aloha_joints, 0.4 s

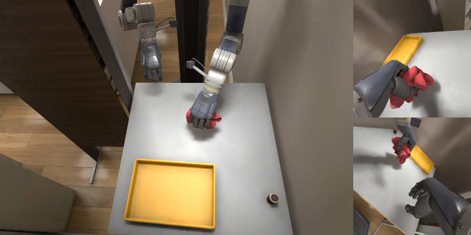R joints -74 -13 40 131 -3 -86 19, 338 -75 116, 0 0 -100, 95 30 0, 24, tips 15 27 124, 21 66 125, 4 66 126, -13 67 121, -28 68 109. L joints -4 16 -3 99 10 -80 -13, 505 115 85, 0 0 -100, -93 37 0, 16, tips 15 -31 125, 21 -62 126, 4 -62 126, -12 -63 121, -28 -65 110. Torso joints 619. Base. Camera 908 150 794, -48 -14 -86, -18 98 -6
[-0.074, 0.283, -0.054, 1.735, 0.167, -1.390, -0.230, 0.17, 0.015, -0.031, 0.125, 0.021, -0.062, 0.126, 0.004, -0.062, 0.126, -0.012, -0.063, 0.121, -0.028, -0.065, 0.110, -1.292, -0.222, 0.700, 2.294, -0.060, -1.506, 0.326, 0.25, 0.015, 0.027, 0.124, 0.021, 0.066, 0.125, 0.004, 0.066, 0.126, -0.013, 0.067, 0.121, -0.028, 0.068, 0.109, 0.619, 0.000, 0.000, 0.000]

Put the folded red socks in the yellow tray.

[-0.074, 0.284, -0.054, 1.734, 0.167, -1.390, -0.230, 0.13, 0.015, -0.033, 0.124, 0.022, -0.060, 0.125, 0.003, -0.061, 0.125, -0.012, -0.063, 0.121, -0.028, -0.065, 0.109, -1.292, -0.221, 0.701, 2.294, -0.059, -1.505, 0.325, 0.25, 0.015, 0.027, 0.124, 0.021, 0.066, 0.125, 0.004, 0.067, 0.126, -0.013, 0.067, 0.121, -0.028, 0.068, 0.109, 0.619, 0.003, 0.004, -0.032]
